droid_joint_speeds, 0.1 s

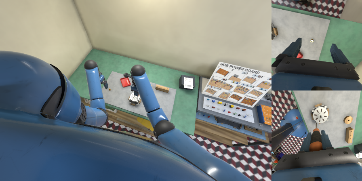R joints -48 32 78 0 -110 136, 438 179 224, 0 0 -100, 100 3 0, 30. L joints 40 11 99 0 -109 -34, 400 480 164, 0 0 -100, -10 99 0, 94. Torso joints 803. Base. Head 25 60. Camera 90 29 912, 45 21 -87, 43 -90 0

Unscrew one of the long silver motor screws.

[0.00, 0.01, -0.03, 0.00, 0.01, 0.00, 0.74, 0.00, 0.01, -0.02, 0.00, 0.01, 0.00, 0.00, 0.000, 0.000, 0.000, 0.00, 0.00, 0.00]
